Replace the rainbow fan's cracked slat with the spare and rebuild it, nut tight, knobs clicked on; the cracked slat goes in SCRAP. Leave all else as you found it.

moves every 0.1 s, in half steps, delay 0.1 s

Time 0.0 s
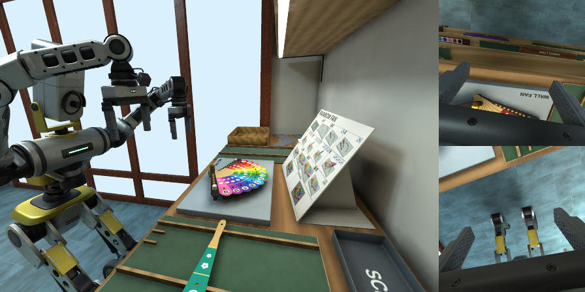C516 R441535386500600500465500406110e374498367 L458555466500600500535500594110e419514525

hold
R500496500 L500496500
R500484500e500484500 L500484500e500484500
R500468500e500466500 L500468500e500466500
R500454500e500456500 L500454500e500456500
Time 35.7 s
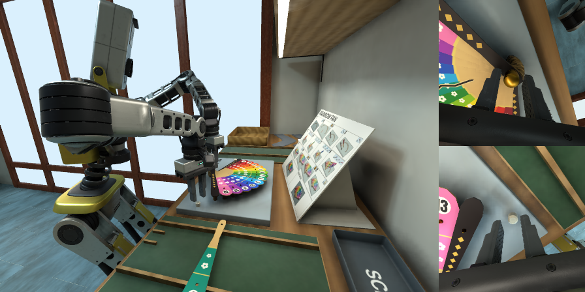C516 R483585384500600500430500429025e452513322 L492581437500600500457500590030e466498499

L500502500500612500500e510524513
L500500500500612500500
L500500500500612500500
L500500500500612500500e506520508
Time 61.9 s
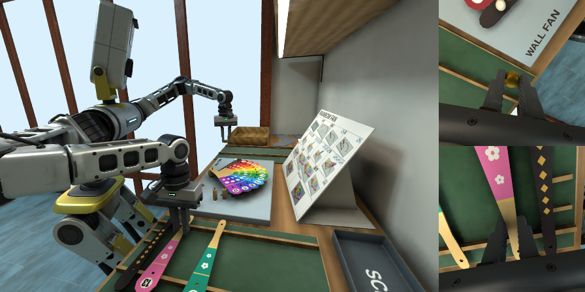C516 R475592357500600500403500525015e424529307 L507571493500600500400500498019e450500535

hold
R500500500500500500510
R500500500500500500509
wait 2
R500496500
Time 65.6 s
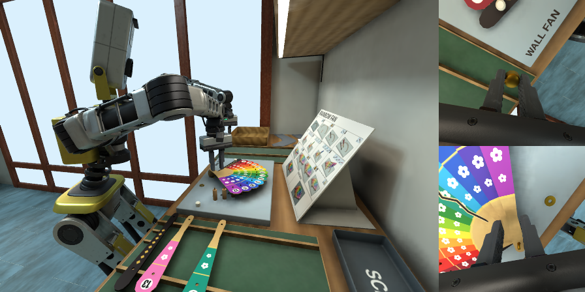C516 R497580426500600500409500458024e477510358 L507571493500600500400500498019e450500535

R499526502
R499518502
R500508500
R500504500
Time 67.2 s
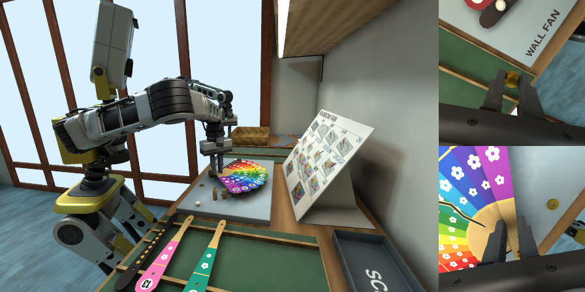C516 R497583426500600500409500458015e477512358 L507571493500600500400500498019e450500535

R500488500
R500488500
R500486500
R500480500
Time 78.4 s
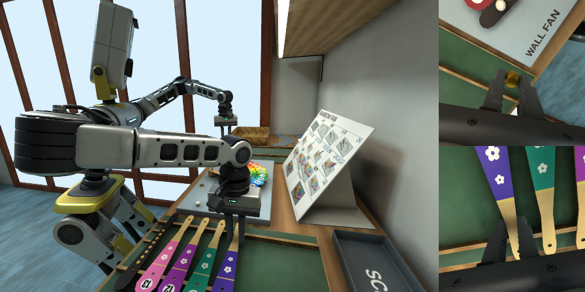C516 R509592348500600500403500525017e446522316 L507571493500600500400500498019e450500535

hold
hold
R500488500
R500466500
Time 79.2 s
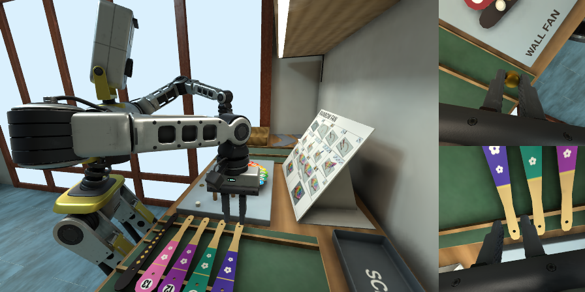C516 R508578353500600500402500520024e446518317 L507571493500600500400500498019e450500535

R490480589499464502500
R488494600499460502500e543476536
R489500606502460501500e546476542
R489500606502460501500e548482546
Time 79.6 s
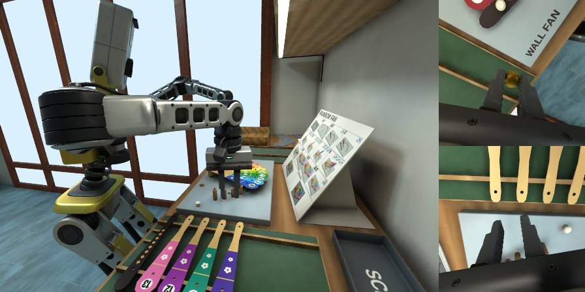C516 R506575373500600499400500493024e455513324 L507571493500600500400500498019e450500535

R488500607500460500500e550484553
R488500607501460498500e549486557
R488500607503460500500e549488563
R489500606502462501500e548490570
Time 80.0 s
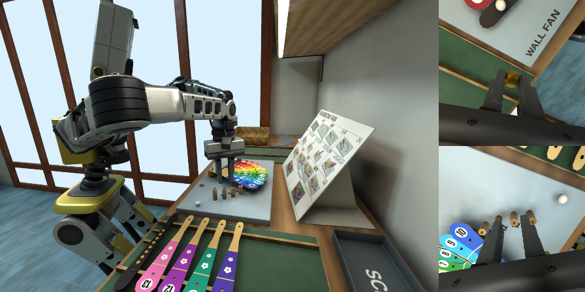C516 R503575396500600500407500463024e465510336 L507571493500600500400500498019e450500535

R489502606500462500500e546492576
R489500606500460500500e542494577
R488502600500462500500e536496578
R490504589503466500500
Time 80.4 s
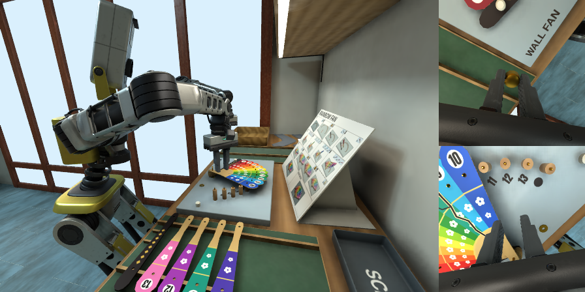C516 R501575419500600499421499439024e474509353 L507571493500600500400500498019e450500535

R493512567503474500500
R496520539500486500500
R500522516500496500500
hold
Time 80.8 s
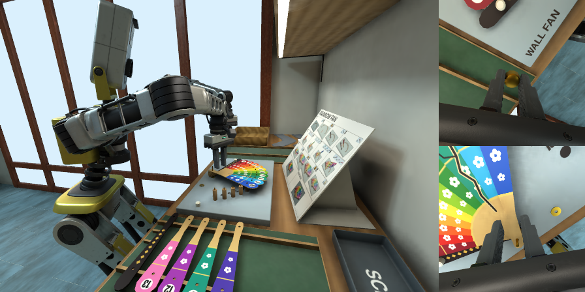C516 R500579429500600499429499429024e478511361 L507571493500600500400500498019e450500535

hold
hold
R500500500
R500510500
R500526500
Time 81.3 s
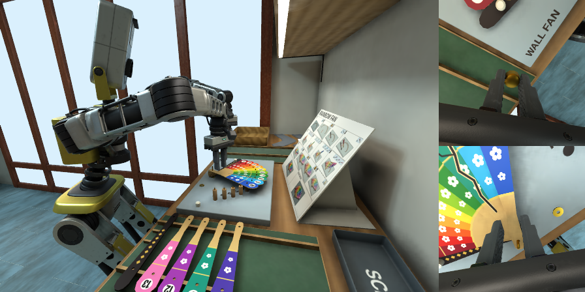C516 R500579428500600500429500429024e478512361 L507571493500600500400500498019e450500535

R500532500
R500524500
R498514499
R500508500
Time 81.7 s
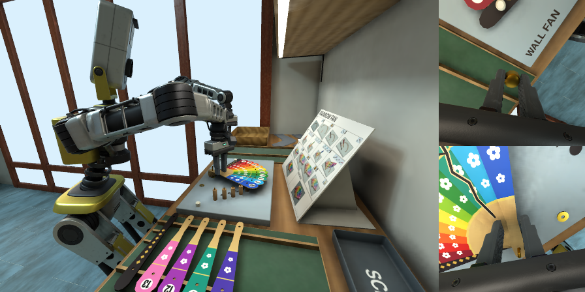C516 R500585428500600500429500429024e479514362 L507571493500600500400500498019e450500535

hold
hold
R500502500500500500476
hold
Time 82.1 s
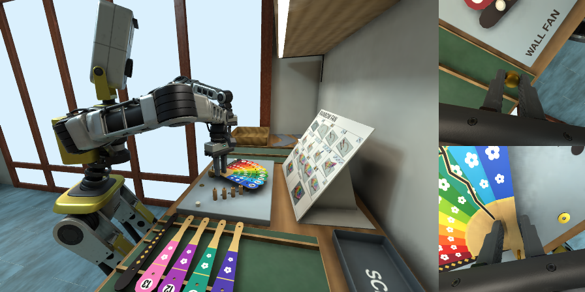C516 R500585428500600500429500429019e479514362 L507571493500600500400500498019e450500535

hold
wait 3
R500498500
R501496498
R501490498
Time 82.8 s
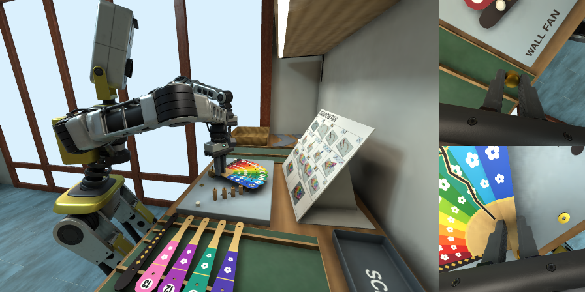C516 R500585428500600500429500429015e479514361 L507571493500600500400500498019e450500535

R500484500
R500482500
R500482500
R500484500
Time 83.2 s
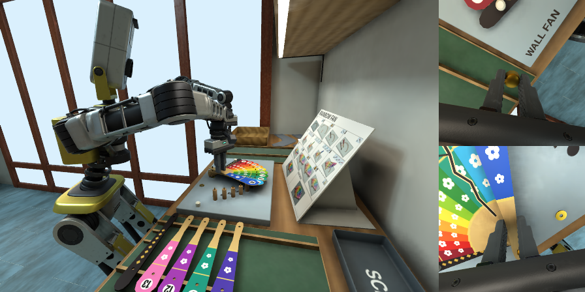C516 R500582428500600500429500429015e478513361 L507571493500600500400500498019e450500535

R500482500
R500478500
R500472497
R502470488500504500500
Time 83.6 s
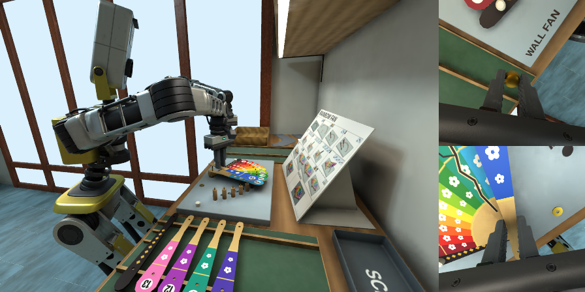C516 R500577428500600500429500429015e477511361 L507571493500600500400500498019e450500535

R506470474500510500500
R514482444500520500500e481486458
R521492416500530500500
R524500400500536500500
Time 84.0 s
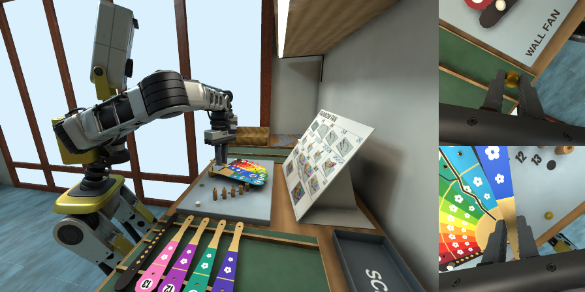C516 R503573417500600500420500440015e473508352 L507571493500600500400500498019e450500535

R525500393500538500500
R526500391499538502500
R526500391499538502500
R525500393498538499500e458504444
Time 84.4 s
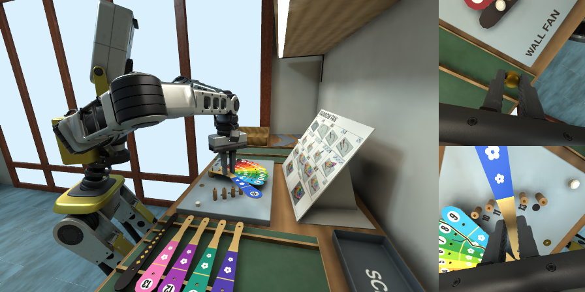C516 R509573394499600500406500465015e466511337 L507571493500600500400500498019e450500535

R525500393498538499500
R526500391498540499500
R526500391500540500500
R525500393500538500500
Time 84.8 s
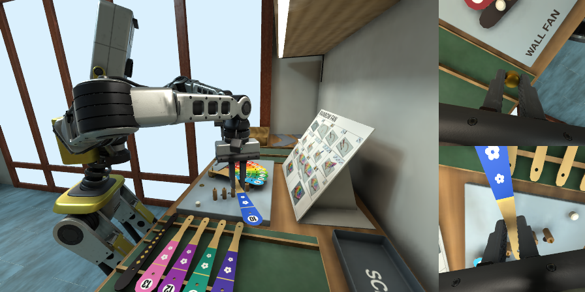C516 R514573371500600500400500493015e457513326 L507571493500600500400500498019e450500535

R525502396499538502500
R522512403497538500500
R520528417498536499500e488510487
R516554438498524499500
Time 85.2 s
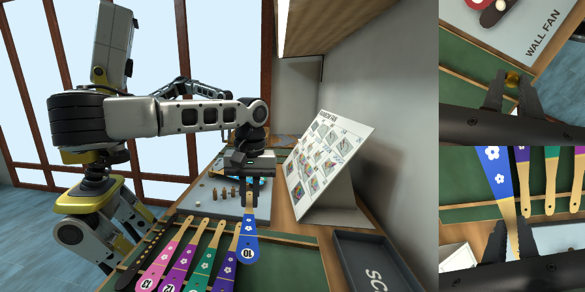C516 R519576351500600500402500521015e453516322 L507571493500600500400500498019e450500535

R511572459
R504572480
R501556493
R500536500
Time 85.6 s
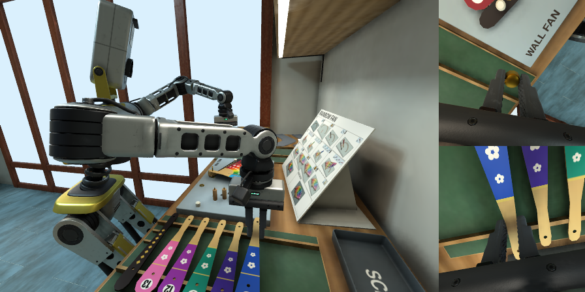C516 R520590345500600499403500525015e454521321 L507571493500600500400500498019e450500535

R500522500
hold
R500502500
hold
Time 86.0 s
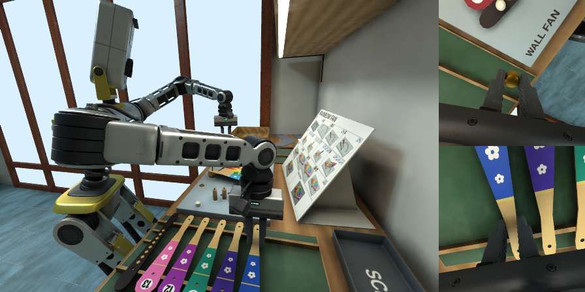C516 R520592345500600499403500525015e454522321 L507571493500600500400500498019e450500535

hold
R500500500500500500510
R500500500500500500509
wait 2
R500488500
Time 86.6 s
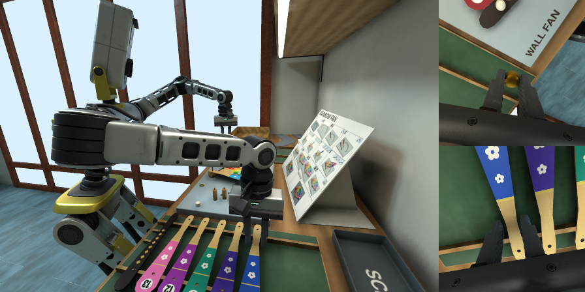C516 R520592345500600500403500525024e454522321 L507571493500600500400500498019e450500535

R500468500
R498446509
R496428520
R492432538500490500500
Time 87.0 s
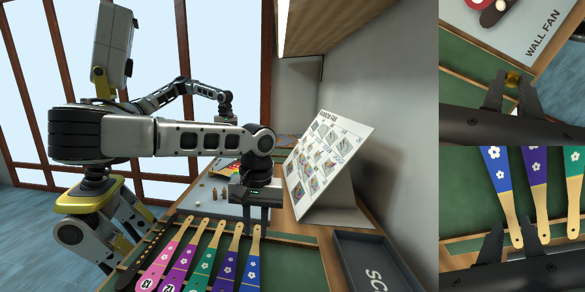C516 R520582347500600499403500525024e453519321 L507571493500600500400500498019e450500535

R489452553502476501500e507474511
R484476568502466501500
R484490581500464500500
R480498588500464500500
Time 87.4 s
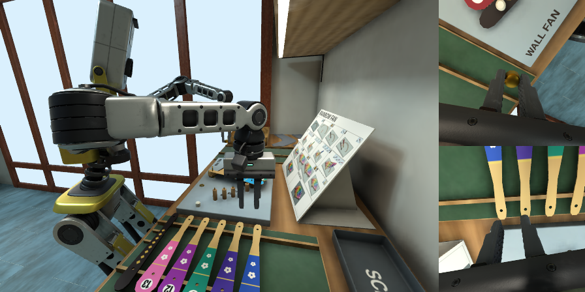C516 R517575361500600500400500503024e455515324 L507571493500600500400500498019e450500535

R479502590500462500500
R479502590500462500500
R482500589500464500500e530484536
R482500589502464501500
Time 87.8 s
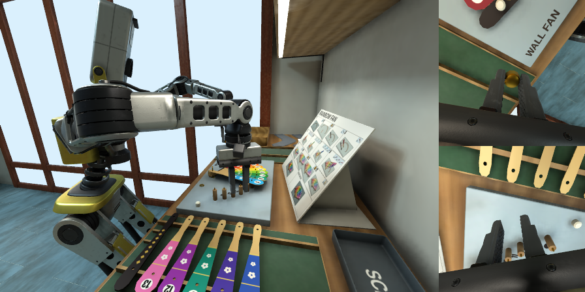C516 R512575380500600499403500476024e461513330 L507571493500600500400500498019e450500535

R482500589502464501500
R479500590500464500500
R479500590500464500500
R479500590500462500500
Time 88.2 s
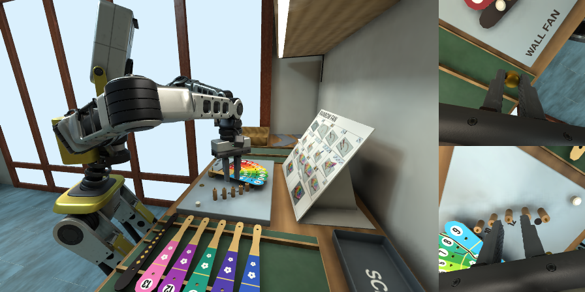C516 R508575399500600499413500451024e468511340 L507571493500600500400500498019e450500535

R482500589502462501500
R482500589502464501500e529490561
R480502588500464500500
R483502582501466498500
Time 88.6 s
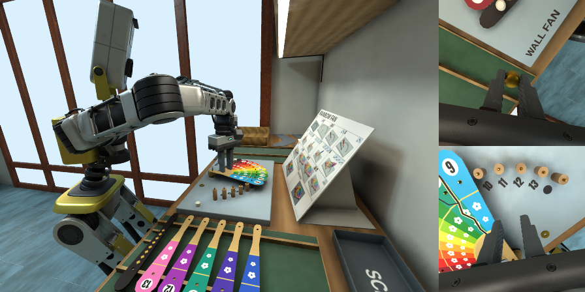C516 R504575418500600499430499429024e475510353 L507571493500600500400500498019e450500535

R485504571500468500500
R489512551500478500500
R493522530500490500500
R497522513
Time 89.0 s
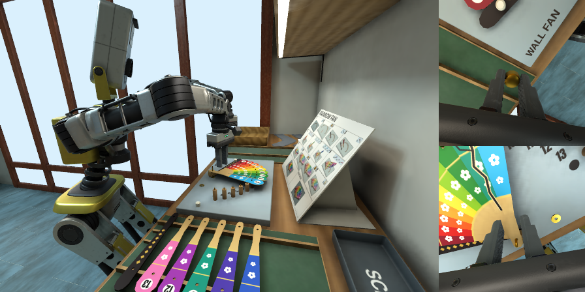C516 R501578430500600499442499418024e478511363 L507571493500600500400500498019e450500535

hold
hold
hold
R500510500
R500518500
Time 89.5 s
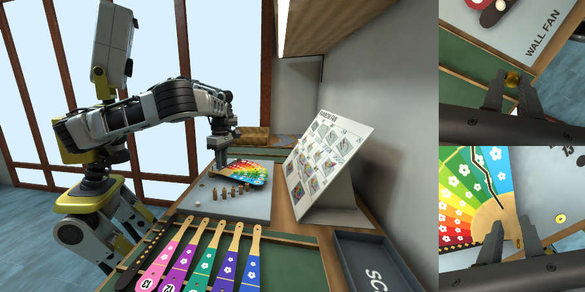C516 R501579430500600499442500418024e479512363 L507571493500600500400500498019e450500535

R500524500
R500522500
R500520500
R500514500
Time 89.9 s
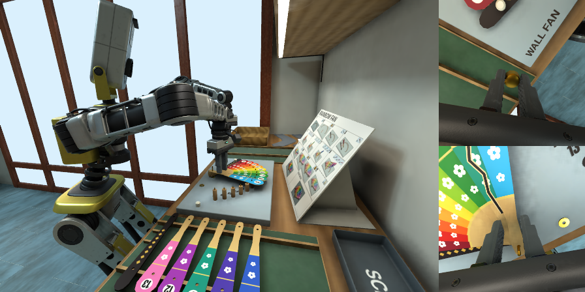C516 R501584430500600499442499418024e479515363 L507571493500600500400500498019e450500535

R500510500
hold
R500502500
R500502500502500501476
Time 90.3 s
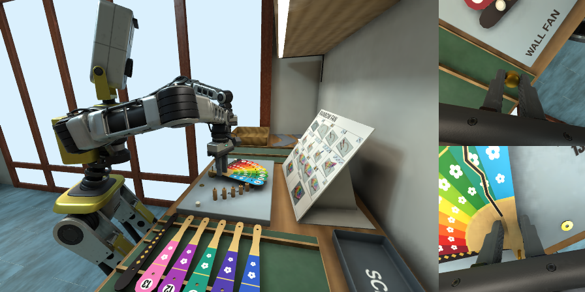C516 R501586430500600499442500418024e479515364 L507571493500600500400500498019e450500535

hold
R500502500500500500500
hold
hold
hold
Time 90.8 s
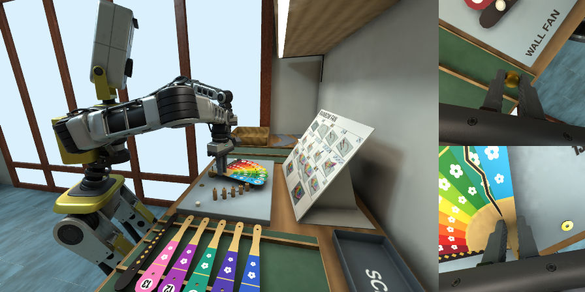C516 R501586430500600500442500418015e479515363 L507571493500600500400500498019e450500535

R500498500
R501496498
R501490498
R500486500
R500486500
R500486500
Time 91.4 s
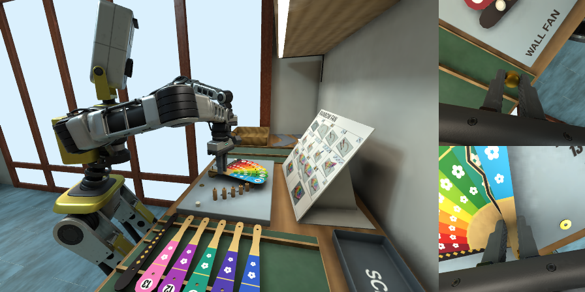C516 R501584430500600500442500418015e479514363 L507571493500600500400500498019e450500535

R500486500
R500486500
R500488500
R500486500
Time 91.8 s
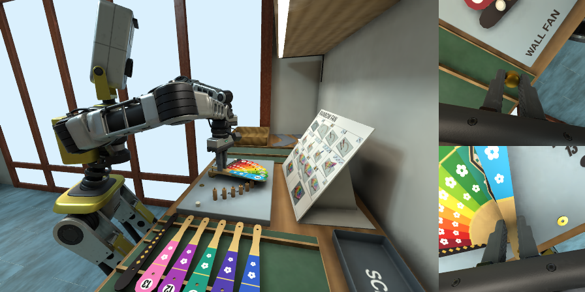C516 R501581430500600500442500418015e479513363 L507571493500600500400500498019e450500535

R500480500
R501472498
R503468490500504500500e492480491
R508470475500510500500e488480480
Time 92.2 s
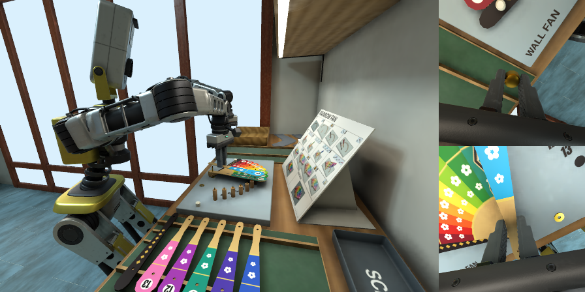C516 R502576430500600500442500418015e478510362 L507571493500600500400500498019e450500535

R517482446500520500500e484490460
R527494421500530500500e479500441
R533500405500538500500e476504435
R534500401500540500500e472504434
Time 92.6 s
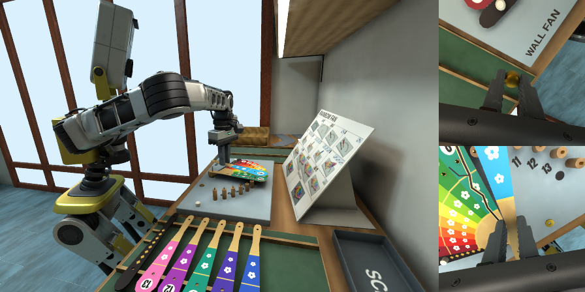C516 R506573417500600500429500430015e473509351 L507571493500600500400500498019e450500535

R534500401500540500500
R534500401497540500500
R534500401497538500500
R534500401500538500500
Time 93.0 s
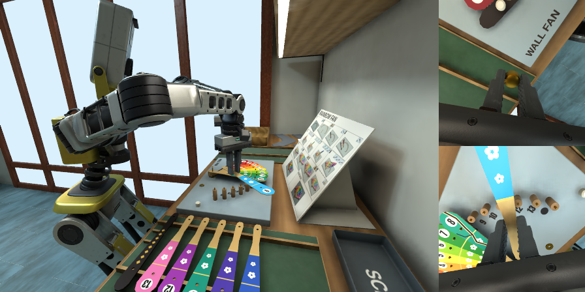C516 R513573396500600500411500454015e467511339 L507571493500600500400500498019e450500535

R534500401500540500500
R534500401498540499500e475504468
R534500401498540499500e478502473
R534500401500538500500
